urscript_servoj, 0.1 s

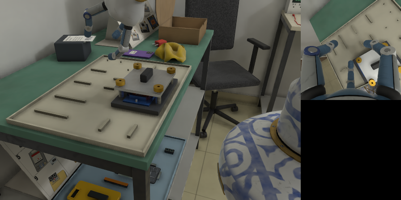R joints -43 51 -96 128 94 53 69, 488 -229 1032, 56 -29 -78, -83 -25 -50, 73, tips 0 -45 147, 38 22 147, -39 22 147. Torso joints 536. Base. Camera 326 355 1208, 8 -86 -51, -100 -9 -1
servoj([-0.7504, 0.8822, -1.6819, 2.2395, 1.6365, 0.9212, 1.2094])
rq_move(124)
set_thumb([0.000, -0.045, 0.147])
set_index([0.038, 0.022, 0.147])
set_middle([-0.039, 0.022, 0.147])
set_torso([0.536])
set_base([0.000, 0.000, 0.0000])

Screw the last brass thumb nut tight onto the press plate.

servoj([-0.6975, 0.8963, -1.6489, 2.1575, 1.4555, 0.9836, 1.3057])
rq_move(163)
set_thumb([0.000, -0.033, 0.147])
set_index([0.028, 0.016, 0.147])
set_middle([-0.028, 0.016, 0.147])
set_base([0.000, 0.000, -0.0001])
